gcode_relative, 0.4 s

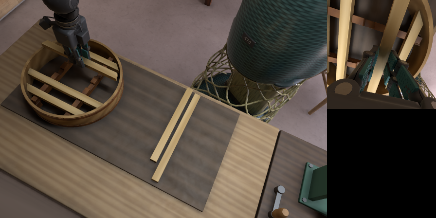R 750 -214 113, 0 0 -100, -86 -52 0, 21. Camera 860 335 768, -33 -34 -88, -83 54 10

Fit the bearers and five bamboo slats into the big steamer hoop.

G91 G1 X-4.3 Y-1.8 Z-26.8 A0.0 B0.0 C0.0 S0.0
